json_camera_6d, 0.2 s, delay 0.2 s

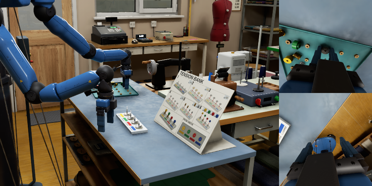R -145 136 1443, -1 96 29, -28 28 -92, 94. L -95 -46 2318, -1 96 29, 34 28 -90, 29. Base. Camera 652, 1 -96 -29
{"right": {"position": [-0.145, 0.136, 1.443], "rotation": [0.961, 0.090, -0.260, -0.275, 0.275, -0.921], "gripper": 0.094}, "left": {"position": [-0.095, -0.046, 2.318], "rotation": [0.939, -0.087, 0.332, 0.343, 0.277, -0.898], "gripper": 0.029}, "base": [0.000, 0.000, 0.000]}

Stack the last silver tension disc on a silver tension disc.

{"right": {"position": [-0.145, 0.136, 1.443], "rotation": [0.961, 0.090, -0.260, -0.275, 0.275, -0.921], "gripper": 0.094}, "left": {"position": [-0.096, -0.054, 2.316], "rotation": [0.939, -0.089, 0.332, 0.343, 0.277, -0.897], "gripper": 0.023}, "base": [0.000, 0.000, 0.000]}
